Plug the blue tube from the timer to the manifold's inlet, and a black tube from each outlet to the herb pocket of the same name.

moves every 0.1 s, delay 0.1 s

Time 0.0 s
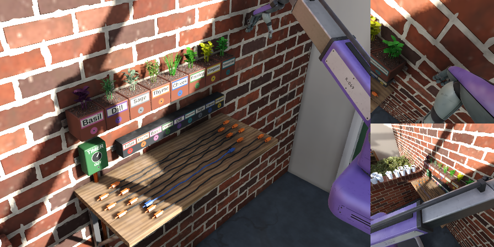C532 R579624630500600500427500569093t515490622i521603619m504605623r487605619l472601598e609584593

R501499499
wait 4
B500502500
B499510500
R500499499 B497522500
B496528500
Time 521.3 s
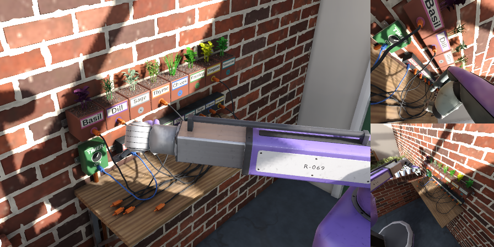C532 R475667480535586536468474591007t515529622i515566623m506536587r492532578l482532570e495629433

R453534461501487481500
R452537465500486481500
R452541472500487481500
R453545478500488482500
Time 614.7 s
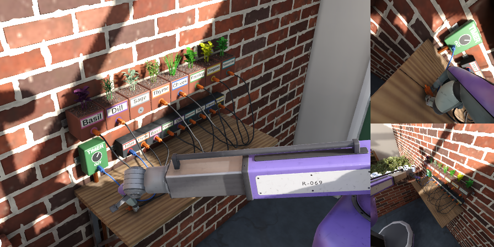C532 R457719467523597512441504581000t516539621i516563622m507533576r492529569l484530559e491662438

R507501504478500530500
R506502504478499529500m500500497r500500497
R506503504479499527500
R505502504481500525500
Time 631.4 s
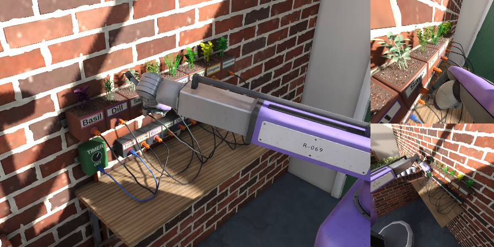C532 R467656515454584529563508577000t514543623i516559621m506536581r492530573l482531564e497617467

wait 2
R492505506
R491506507
hold
R492506506
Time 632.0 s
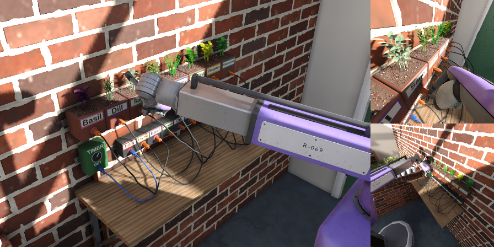C532 R467656515454584529563508577000t515543623i516559621m506536581r492530573l483531564e496617467

R496505503
R501503499
R504502497
R505502496m501498499r500500499
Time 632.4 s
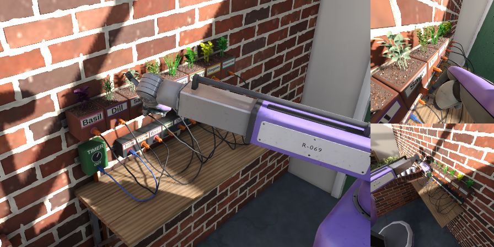C532 R467656515454584529563508577000t515543623i516559621m506536581r492530573l483531564e497617467

Rt499504497i500497499m500499500r500501500l500500502
R502501499499500500500t498494499i500502501m500500503r500501503
Rt497487499i499506501m500501505l500500502
Rt497486500i499506501m500501505r500501503l500501502
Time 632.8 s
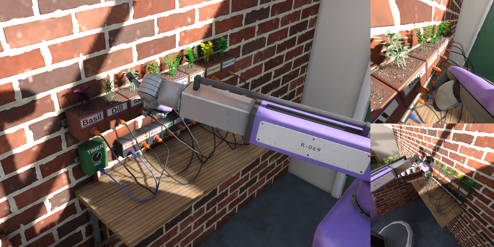C532 R468657514454584529563508577000t517542622i516560622m506535582r492530574l482531565e499617466

Rt498490500r500501503l500501502
R502498500t500498500i499500500l500501504
R506493497t500498500i500502500
R511485493t500495500i500505500
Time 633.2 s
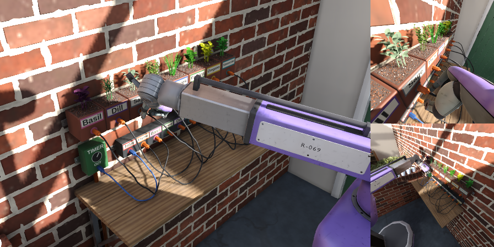C532 R468657513454584528563508577006t515530622i515565623m506536587r492531578l482532569e499617466

R518474488t500491500i500509500
R525465484t500491500i500508500l500500501
R533455481
R538449480
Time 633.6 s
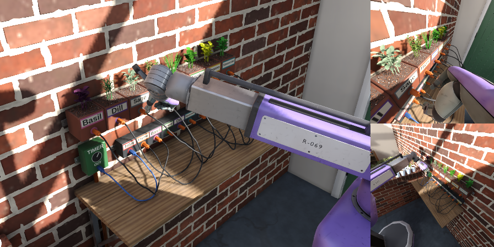C532 R475647508454584528563508577018t515521622i515573623m506536587r492532578l482532570e504610462

R543446485t500499500
R546447493
R549452509
R549459523
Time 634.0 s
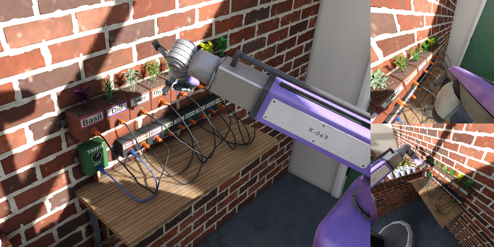C532 R491627503454584528563509578021t515520622i515574623m506536587r492532578l482532570e519594456

R548462528
R545464524
R534470514
R523478506
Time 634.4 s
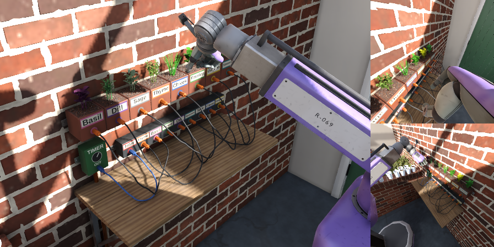C532 R508612512453584528562509578021t515520622i515574623m506536587r492532578l482532570e534582462

R512488501
hold
hold
hold
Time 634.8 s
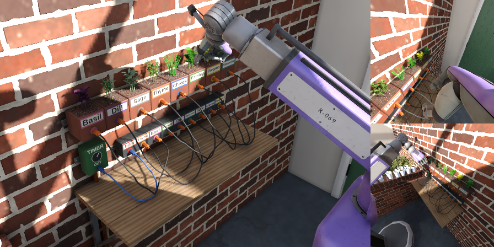C532 R512608513454584528563509578021t515520622i515574623m506536587r492532578l482532570e539577463

hold
hold
hold
hold
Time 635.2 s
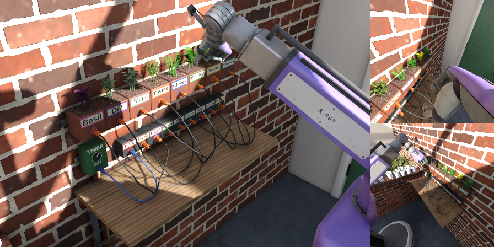C532 R512608513454584528563508577021t515520622i515574623m506536587r492532578l482532570e539577463

R501500501
hold
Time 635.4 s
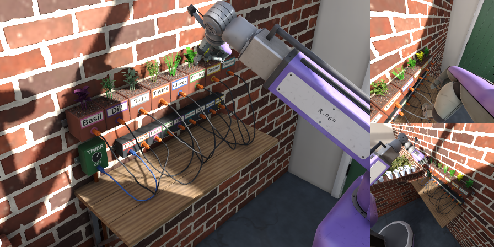C532 R512608513454584528563508577021t515520622i515574623m506536587r492532578l482532570e539577463

hold
R501499500
done
